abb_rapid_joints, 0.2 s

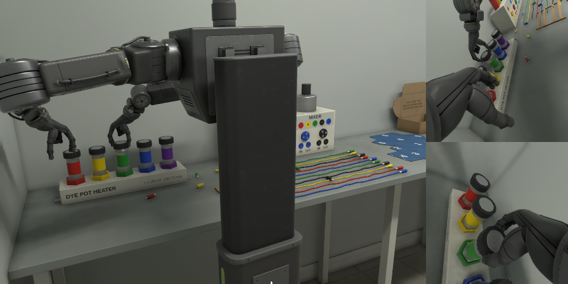R joints 71 -11 -92 67 50 -54 40, 492 235 184, -1 0 -100, 68 74 0, 52, tips 12 7 105, 20 72 105, 5 72 105, -9 35 47, -18 35 43. L joints 100 115 -112 114 113 -58 -61, 311 444 231, 0 0 -100, -64 77 0, 66, tips 13 0 105, 20 -78 105, 6 -79 105, -8 -34 55, -18 -33 50. Torso joints 895. Base. Camera -825 452 528, 88 -40 -27, -43 -90 -4
T_ROB_R: MoveAbsJ [71.3,-10.6,-92.0,67.0,49.8,-53.7,39.9], vmax, fine, tool0;
T_ROB_R: g_MoveTo 52.4;
T_ROB_R: Set_thumb [12.4,6.8,104.5];
T_ROB_R: Set_index [19.8,71.7,105.3];
T_ROB_R: Set_middle [5.2,72.0,105.2];
T_ROB_R: Set_ring [-8.6,35.5,47.2];
T_ROB_R: Set_little [-18.2,34.9,42.6];
T_ROB_L: MoveAbsJ [99.7,114.6,-112.2,114.2,112.8,-57.5,-61.0], vmax, fine, tool0;
T_ROB_L: g_MoveTo 65.9;
T_ROB_L: Set_thumb [12.6,0.0,104.7];
T_ROB_L: Set_index [20.0,-78.3,105.5];
T_ROB_L: Set_middle [5.6,-78.9,105.4];
T_ROB_L: Set_ring [-8.4,-33.8,55.1];
T_ROB_L: Set_little [-18.0,-32.8,49.8];
Set_torso [895.4];
Set_base [0.0,0.0,0.0];

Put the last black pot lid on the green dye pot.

T_ROB_R: MoveAbsJ [69.5,-13.7,-91.3,66.6,39.3,-63.6,59.1], vmax, fine, tool0;
T_ROB_R: g_MoveTo 37.8;
T_ROB_R: Set_thumb [13.4,25.8,102.5];
T_ROB_R: Set_index [18.9,63.3,104.5];
T_ROB_R: Set_middle [5.2,60.9,103.3];
T_ROB_R: Set_ring [-8.7,35.7,47.2];
T_ROB_R: Set_little [-17.9,34.9,42.5];
T_ROB_L: MoveAbsJ [99.7,114.7,-112.3,114.2,112.9,-57.5,-61.1], vmax, fine, tool0;
T_ROB_L: g_MoveTo 66.5;
T_ROB_L: Set_thumb [13.0,0.4,104.6];
T_ROB_L: Set_middle [5.6,-79.0,105.4];
T_ROB_L: Set_ring [-8.4,-33.8,54.8];
T_ROB_L: Set_little [-17.8,-32.8,49.8];
